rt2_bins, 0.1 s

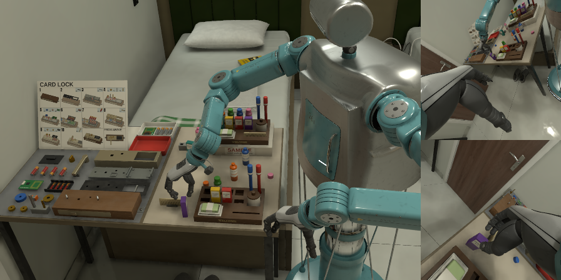R 549 -151 896, 0 0 -100, 95 -32 0, 29, tips 15 25 124, 24 69 125, 6 68 125. L 376 305 1045, 0 0 -100, -47 88 0, 96, tips 15 12 123, 21 -106 124, 4 -106 125. Base. Camera 728 971 1854, -21 -80 -55, -95 31 -9

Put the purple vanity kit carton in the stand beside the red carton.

0 128 128 124 128 128 128 179 128 128 128 128 128 128 128 128 128 128 128 128 128 128 128 0 128 128 128 128 128 128 128 128 128 128 128 128
